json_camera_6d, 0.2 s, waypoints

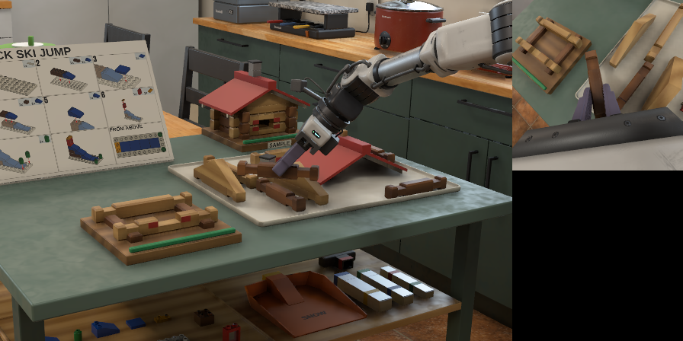R 48 -8 1607, -66 68 33, 18 -27 94, 21. Base. Camera 545, 2 -96 -28
{"arm": {"position": [0.048, -0.008, 1.607], "rotation": [-0.731, -0.681, -0.055, 0.184, -0.275, 0.944], "gripper": 0.021}, "base": [0.000, 0.000, 0.000]}

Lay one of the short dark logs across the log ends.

{"arm": {"position": [-0.018, -0.002, 1.581], "rotation": [-0.648, -0.745, 0.158, 0.484, -0.243, 0.841], "gripper": 0.000}, "base": [0.000, 0.000, 0.001]}
